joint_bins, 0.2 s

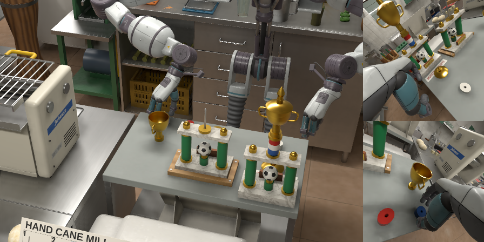R joints 72 68 -92 136 26 -90 109, 482 -299 36, 0 -1 -100, 82 -57 1, 46, tips 22 25 153, 34 91 155, 9 91 155. L joints 64 71 -63 126 55 -59 38, 576 270 135, -1 0 -100, -94 34 1, 28, tips 24 -24 133, 25 -92 135, 9 -54 93. Torso joints 552. Base. Camera 2157 236 1273, -78 -22 -58, -27 96 0

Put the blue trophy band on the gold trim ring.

125 126 127 125 124 130 129 98 128 128 128 128 128 128 128 128 128 128 128 128 128 128 128 128 61 128 128 128 128 128 128 128 128 128 128 128 128 128
